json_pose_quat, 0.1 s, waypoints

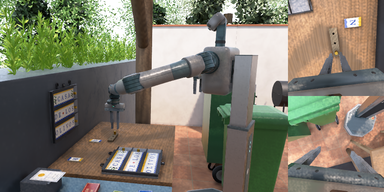R 345 -415 1036, 0 0 -100, 0 100 0, 128. L 619 387 865, 0 0 -100, 90 43 0, 28. Base. Camera -401 1556 1367, 55 -82 -18, -83 -56 1
{"right": {"position": [0.345, -0.415, 1.036], "rotation": [0.002, 0.001, 1.000, 0.002], "gripper": 0.128}, "left": {"position": [0.619, 0.387, 0.865], "rotation": [0.000, 0.534, 0.846, -0.003], "gripper": 0.028}, "base": [0.000, 0.000, 0.000]}

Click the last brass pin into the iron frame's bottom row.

{"right": {"rotation": [-0.001, 0.001, 1.000, 0.000]}, "left": {"position": [0.621, 0.387, 0.839], "rotation": [0.002, 0.534, 0.846, -0.001]}, "base": [-0.001, 0.000, 0.000]}
